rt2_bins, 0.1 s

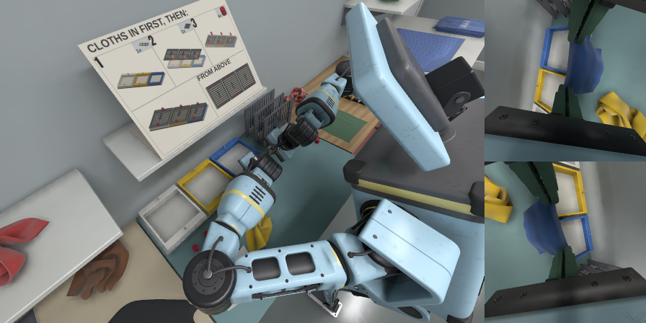R 496 89 189, 62 21 -75, 77 1 64, 3. L 492 187 188, 62 -22 -75, -77 0 -64, 3. Base. Camera 120 517 821, 50 -42 -76, -72 -69 -9

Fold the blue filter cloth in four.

0 128 128 128 128 128 128 250 128 128 128 128 128 128 255 128 128 128
